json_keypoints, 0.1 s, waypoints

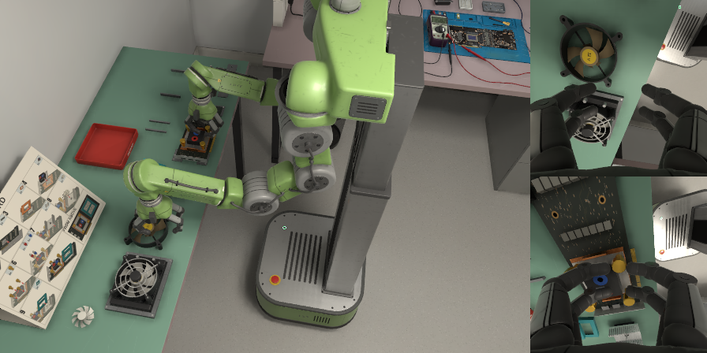R 449 -133 43, 2 7 -100, -98 22 0, 19, tips 19 -18 131, 18 18 131, -18 17 131, -18 -17 131. L 458 298 115, 0 0 -100, -97 -24 0, 61, tips 18 38 141, 18 -38 140, -18 -39 140, -18 39 140. Base. Camera 43 892 1295, 11 -57 -82, -98 -18 0
{"right": {"points": [447.5, -140.7, 162.8, 468.7, -136.8, 43.2, 430.3, -128.3, 43.1], "thumb": [18.9, -17.7, 130.8], "index": [18.4, 17.6, 130.8], "middle": [-18.4, 17.4, 131.1], "ring": [-18.4, -17.2, 130.9]}, "left": {"points": [457.7, 298.3, 234.5, 418.4, 288.3, 114.6, 496.9, 307.8, 114.5], "thumb": [18.4, 38.5, 140.5], "index": [18.4, -38.4, 140.1], "middle": [-18.4, -38.8, 139.9], "ring": [-18.4, 38.7, 140.0]}, "base": [0.0, 0.0, 0.000]}

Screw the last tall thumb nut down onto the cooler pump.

{"right": {"points": [442.3, -140.5, 162.3, 459.2, -127.4, 42.6, 421.0, -137.4, 42.6], "thumb": [18.9, -18.4, 130.8], "index": [18.4, 17.4, 130.7], "middle": [-18.4, 17.3, 131.2], "ring": [-18.4, -17.1, 131.0]}, "left": {"points": [457.7, 297.5, 234.9, 418.4, 288.0, 114.9, 496.8, 306.7, 114.8], "thumb": [18.4, 38.6, 140.5], "index": [18.4, -38.4, 140.2], "middle": [-18.4, -38.7, 139.7], "ring": [-18.4, 39.0, 140.1]}}
